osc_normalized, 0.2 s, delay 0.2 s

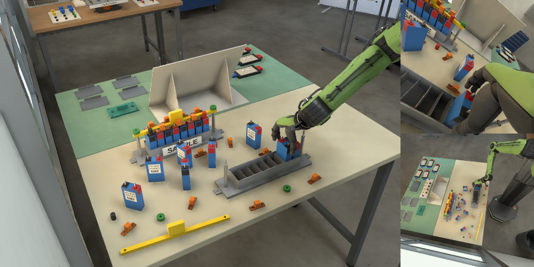R 218 -480 103, -1 -2 -100, 29 -96 2, 75, tips 15 1 124, 24 91 126, 6 91 126, -10 41 62. Base. Camera 605 429 879, -9 -79 -60, -99 14 -4

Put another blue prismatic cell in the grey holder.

[0.003, 0.001, 0.092, -0.019, -0.024, 0.000, -0.54, 0.000, 0.000, 0.000, 0.000, 0.000, 0.000, 0.000, 0.000, 0.000, 0.000, -0.001, 0.009, 0.000, 0.000, 0.000]
